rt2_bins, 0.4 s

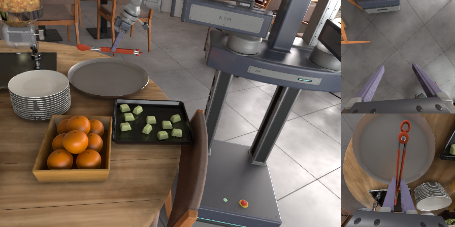R 26 -707 904, 9 -37 -92, 97 23 0, 11. L 793 169 886, 0 0 -100, 0 100 0, 80. Camera 1108 -388 1378, -82 -2 -58, -12 98 14

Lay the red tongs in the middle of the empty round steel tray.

0 116 125 128 129 127 127 236 128 128 128 128 128 128 0
